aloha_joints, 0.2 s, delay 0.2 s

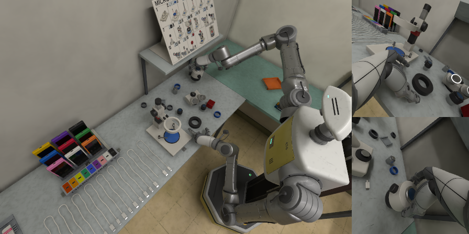R joints 95 96 -119 114 46 -27 40, 633 -510 132, 18 -32 -93, 92 39 4, 84, tips 11 2 134, 26 105 136, 7 99 135, -11 45 61. L joints 14 12 -61 123 -30 -72 119, 495 -89 49, 40 -77 -50, -89 -46 -1, 64, tips 10 4 134, 16 -106 135, 7 -47 80, -11 -44 71. Torso joints 684. Base. Camera 501 491 995, 13 -54 -83, -94 -34 7
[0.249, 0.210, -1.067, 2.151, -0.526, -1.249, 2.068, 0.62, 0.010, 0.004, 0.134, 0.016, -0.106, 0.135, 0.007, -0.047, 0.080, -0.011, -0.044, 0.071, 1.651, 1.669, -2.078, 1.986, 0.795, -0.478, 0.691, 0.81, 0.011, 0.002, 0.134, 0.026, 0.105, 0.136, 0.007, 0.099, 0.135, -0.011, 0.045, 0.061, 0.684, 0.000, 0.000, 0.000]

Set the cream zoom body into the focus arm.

[0.249, 0.210, -1.068, 2.150, -0.526, -1.249, 2.069, 0.62, 0.010, 0.004, 0.134, 0.016, -0.106, 0.136, 0.007, -0.047, 0.080, -0.011, -0.043, 0.071, 1.601, 1.518, -1.928, 2.120, 0.570, -0.861, 1.128, 0.67, 0.012, 0.035, 0.132, 0.025, 0.085, 0.137, 0.007, 0.084, 0.133, -0.011, 0.047, 0.060, 0.684, 0.000, 0.000, 0.000]
